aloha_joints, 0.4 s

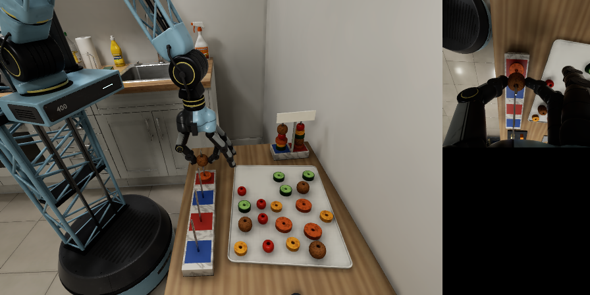R joints 6 37 7 118 -10 26 -12, 629 2 117, -1 0 -100, 94 35 -1, 31, tips 0 -28 176, 30 99 175, 0 26 178, -30 95 176. Torso joints 580. Camera 922 -511 546, -33 76 -56, 93 35 -7
[0.097, 0.650, 0.122, 2.052, -0.167, 0.457, -0.207, 0.20, 0.000, -0.028, 0.176, 0.030, 0.099, 0.175, 0.000, 0.026, 0.178, -0.030, 0.095, 0.176, 0.580]

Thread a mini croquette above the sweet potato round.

[0.079, 0.721, 0.100, 2.051, -0.181, 0.381, -0.195, 0.11, 0.000, -0.020, 0.174, 0.030, 0.099, 0.175, 0.000, 0.015, 0.175, -0.030, 0.095, 0.176, 0.580]
